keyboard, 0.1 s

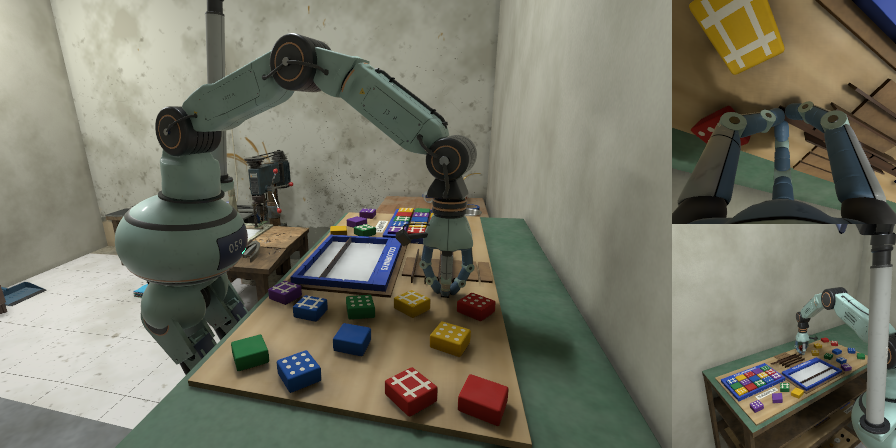R 196 341 664, 0 100 0, 28 0 96, 4, tips 0 -6 142, 12 2 145, -12 2 145. Base. Camera 366, -1 29 96, 100 5 0

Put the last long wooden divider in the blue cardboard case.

> r1 x4
